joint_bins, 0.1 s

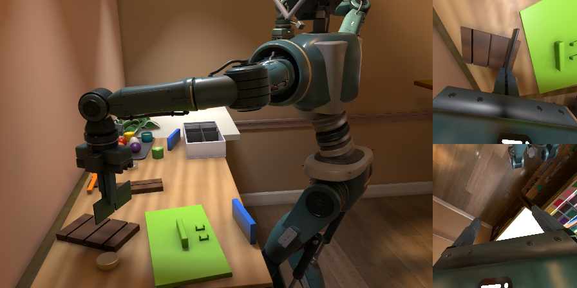R joints -1 121 29 125 -50 92 -136, 296 -293 1160, 0 0 -100, 0 100 0, 110. L joints 78 111 -86 81 -85 83 -105, 209 695 960, 0 1 -100, -97 -25 -1, 3. Torso joints 404. Base. Camera -430 1154 1332, 57 -76 -32, -81 -59 -2

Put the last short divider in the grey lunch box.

128 127 128 129 127 128 128 255 131 130 128 143 127 130 133 0 129 128 128 128
